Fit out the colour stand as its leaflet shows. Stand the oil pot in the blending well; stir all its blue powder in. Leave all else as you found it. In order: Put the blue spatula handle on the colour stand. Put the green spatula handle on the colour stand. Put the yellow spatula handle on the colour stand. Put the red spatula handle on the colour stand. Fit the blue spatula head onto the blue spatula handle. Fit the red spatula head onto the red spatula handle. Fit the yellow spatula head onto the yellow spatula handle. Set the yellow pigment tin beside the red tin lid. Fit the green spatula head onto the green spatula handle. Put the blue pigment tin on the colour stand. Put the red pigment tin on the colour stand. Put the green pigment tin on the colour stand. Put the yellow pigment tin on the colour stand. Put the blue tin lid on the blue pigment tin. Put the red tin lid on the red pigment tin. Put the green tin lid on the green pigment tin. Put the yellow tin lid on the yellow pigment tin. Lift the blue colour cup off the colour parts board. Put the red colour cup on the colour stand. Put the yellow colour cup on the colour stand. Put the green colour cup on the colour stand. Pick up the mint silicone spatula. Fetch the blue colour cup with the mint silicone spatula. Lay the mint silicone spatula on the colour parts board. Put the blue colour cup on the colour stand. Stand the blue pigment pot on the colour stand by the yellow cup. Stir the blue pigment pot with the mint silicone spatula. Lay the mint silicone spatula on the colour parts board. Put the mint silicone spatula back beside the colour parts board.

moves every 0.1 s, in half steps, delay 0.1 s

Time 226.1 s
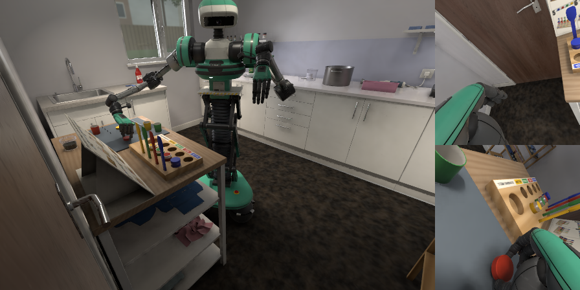C528 R368616502489597478588500453022t515522624i515574625m506544565r491540558l479540553e385554595 L542558470500600500523500597096t515512623i521394624m504394625r487393622l472396602e595565536

R583456448i501491499m500501498r499501499l500501498e497496486
R590466442r499501499
R592474442
R594478440r500502499
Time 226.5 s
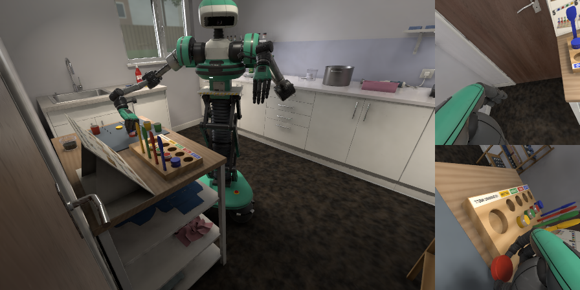C528 R385607492488597479588500453023t515521624i515574626m506545563r490541556l478541551e386554590 L542558470500600500523500597096t515512623i521394624m504394625r487393622l472396602e595565536

R594482440
R594484440
R594488440
R594490440
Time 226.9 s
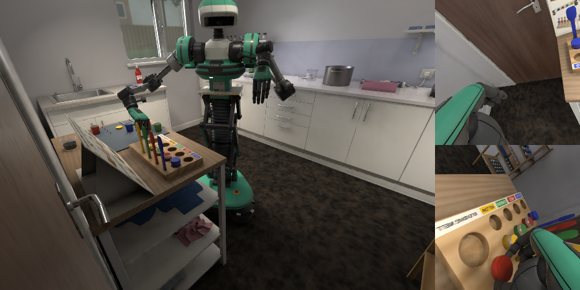C528 R404604480489597479588500453023t515521624i515574626m506545563r490543556l478542551e390559580 L542558470500600500523500597096t515512623i521394624m504394625r487393622l472396602e595565536

R594490438
R592492436t501511498i501489498
R592494434t501513497i501487497
R590496430t501515497i501485497
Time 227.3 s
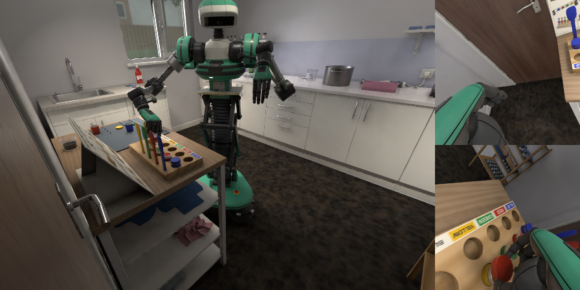C528 R423602467489597479588500453023t515521624i515574625m506545563r490543556l478542551e399562567 L542558470500600500523500597096t515512623i521394624m504394625r487393622l472396602e595565536

R585498424t502517496i502483496
R573502421t502519496i503482496
R557508418t502520495i503481495
R531514428
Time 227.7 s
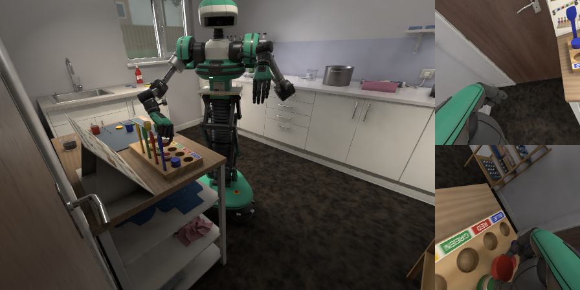C528 R440602452489597479588500453022t516522624i515573625m506545563r490543556l478542551e411560551 L542558470500600500523500597096t515512623i521394624m504394625r487393622l472396602e595565536

R507516447
R492514466
R489508483
R493504492t501517496i501484497
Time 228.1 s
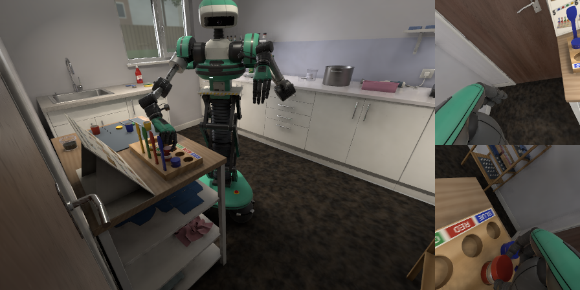C528 R442605442489597479588500453022t516522624i515573625m506545563r490543556l478542551e417556543 L542558470500600500523500597096t515512623i521394624m504394625r487393622l472396602e595565536

R496500496t501511498i501490498
Rt501508499i501492499
hold
hold
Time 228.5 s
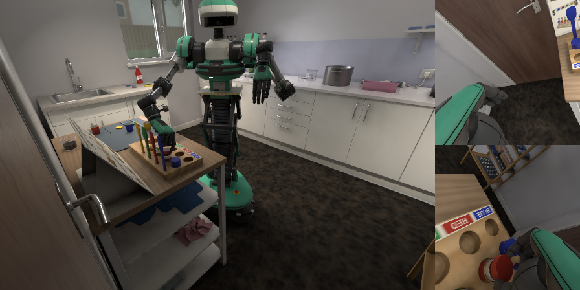C528 R441606441489597478588500453023t516521624i515574625m506545563r490543556l478541551e417556543 L542558470500600500523500597096t515512623i521394624m504394625r487393622l472396602e595565536

R498500500t500509498
hold
R500500500
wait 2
R500502498504500498500
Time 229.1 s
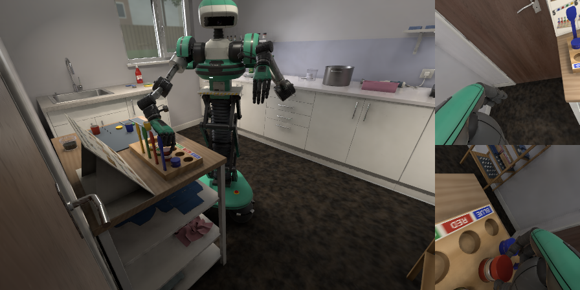C528 R441606441489597478588500453023t515521624i515574625m506545563r490543556l478541551e417556543 L542558470500600500523500597096t515512623i521394624m504394625r487393622l472396602e595565536

R500506496506500496500
R500510496
R500512498502500500500
R500510500
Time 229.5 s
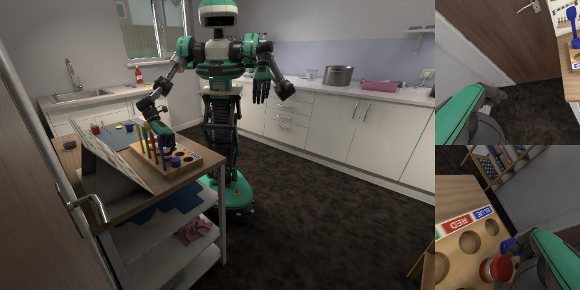C528 R441607441491598481588499453023t515521624i515574625m506545563r490543556l478541551e419555541 L542558470500600500523500597096t515512623i521394624m504394625r487393622l472396602e595565536

R500510500
R500512502
R500512500
R500512500
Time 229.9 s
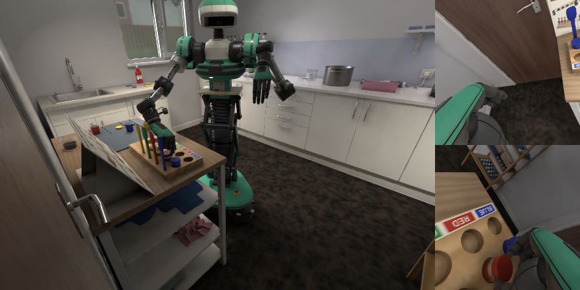C528 R441610441490598481588500453023t515521624i515574625m506545563r490543556l478541551e419555541 L542558470500600500523500597096t515512623i521394624m504394625r487393622l472396602e595565536

R500512500
R500510500
R500510502t501510498i501490498
Rt501512498i501488498
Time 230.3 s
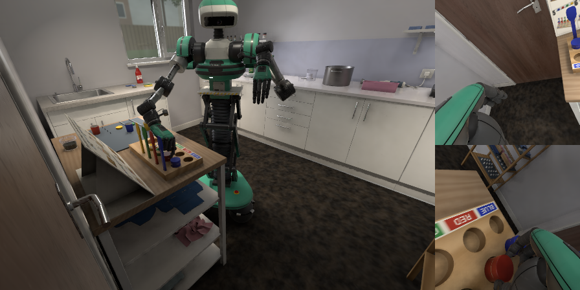C528 R441611440490598481588500453023t515521624i515574625m506545563r490543556l478541551e420555541 L542558470500600500523500597096t515512623i521394624m504394625r487393622l472396602e595565536

Rt501514497i501486497
Rt502516497i502485497
Rt502518496i502483496
Rt502520495i502481495
R500504500t501510498i501490498
R500502500t500499500i500500501
R500500500i500501500
Rt500498500i500502500
R498490502t500498500i500502500
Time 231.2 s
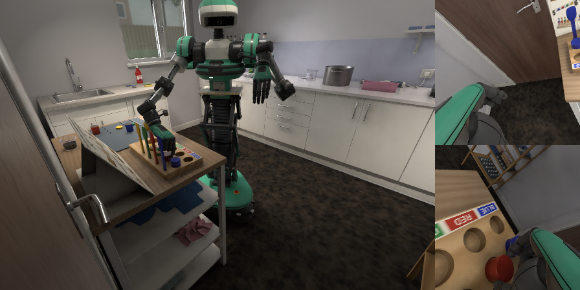C528 R441611441490598481588500453025t515519624i515574625m506545563r490543556l478541551e420555541 L542558470500600500523500597096t515512623i521394624m504394625r487393622l472396602e595565536

R496474504t500497500i500503500
R487458519500502500500t500495500i500504500m500500501r500499501l500500501
R469452542498504502500t500494500i500506500m500499505r500498504l500499503
R452456567496504502500m500500506l501497504
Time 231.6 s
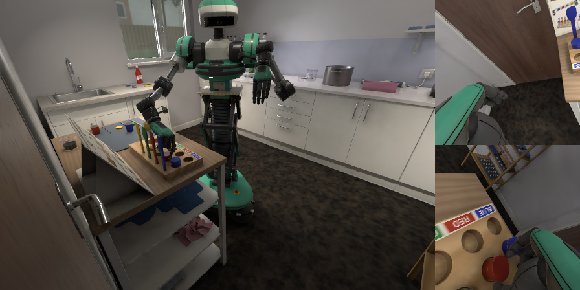C528 R440606443490598481588500452031t515516624i515578625m506545563r490542556l478541551e414557545 L542558470500600500523500597096t515512623i521394624m504394625r487393622l472396602e595565536

R439466584496504502500t500497500m500500506r500499507l501498505
R434478593498502502500m500500506r500499505l500499503
R432484595498502502500m500499505r500499504l500500502
R434488595498504502500m500499504r500500502l500500502
